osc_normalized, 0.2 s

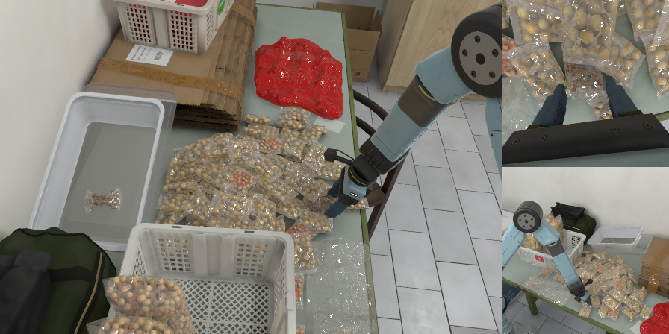R 702 -72 32, 27 21 -94, 61 -80 0, 61. Camera 306 596 936, 50 -47 -73, -64 -77 5

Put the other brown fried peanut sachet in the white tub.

[0.022, 0.022, -0.048, 0.000, 0.000, 0.000, -0.30]
